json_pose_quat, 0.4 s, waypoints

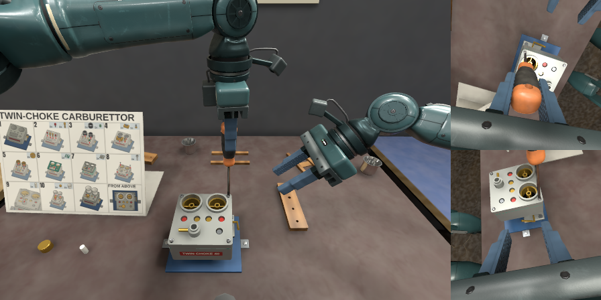R 415 -118 219, 1 72 -70, 100 0 1, 43. L 450 -8 294, 0 -1 -100, -100 -9 1, 31. Base. Head 0 37. Camera 116 0 518, 80 0 -60, 0 -100 0
{"right": {"position": [0.415, -0.118, 0.219], "rotation": [0.272, -0.650, -0.653, -0.278], "gripper": 0.043}, "left": {"position": [0.450, -0.008, 0.294], "rotation": [0.005, 0.737, -0.676, 0.001], "gripper": 0.031}, "base": [0.000, 0.000, 0.000], "head": [-0.002, 0.646]}

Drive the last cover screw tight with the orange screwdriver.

{"left": {"position": [0.451, -0.008, 0.294], "rotation": [0.004, 0.966, -0.259, 0.001], "gripper": 0.000}}
